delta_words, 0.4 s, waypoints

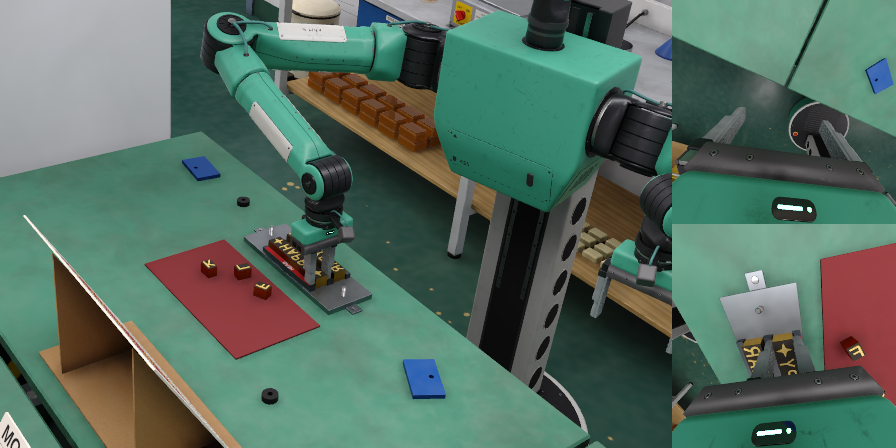R 60 1019 1484, 1 100 0, -80 1 -60, 27. L 522 822 1125, 0 100 0, -78 0 62, 110. Base. Camera 1055, 5 52 85, 100 -9 0

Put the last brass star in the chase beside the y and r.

R left 1 down 4 away 2 open 10 L right 0 tipaway 0 B501500500
